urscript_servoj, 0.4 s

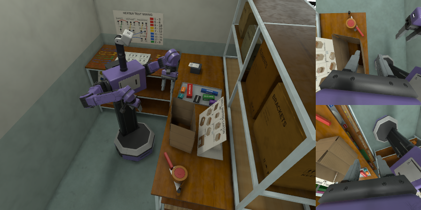R joints 119 35 91 74 0 -136 -20, 497 -138 369, -15 30 -94, -86 -51 -2, 50. L joints 128 5 95 30 -18 -130 -157, 582 57 499, 24 -35 -91, -86 -51 -4, 50. Torso joints 782. Base. Camera 1277 -496 1276, -57 39 -72, 57 82 -1
servoj([2.0809, 0.6105, 1.5892, 1.2852, 0.0057, -2.3764, -0.3404]) # right
rq_move(119) # right
servoj([2.2417, 0.0898, 1.6606, 0.5323, -0.3212, -2.2676, -2.7320]) # left
rq_move(120) # left
set_torso([0.782])
set_base([0.000, 0.000, 0.0000])

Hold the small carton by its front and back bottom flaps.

servoj([2.0790, 0.5937, 1.5862, 1.2681, 0.0049, -2.3768, -0.3420]) # right
servoj([2.2363, 0.0920, 1.6602, 0.5206, -0.3209, -2.2712, -2.7422]) # left
set_base([0.041, 0.002, 0.1006])
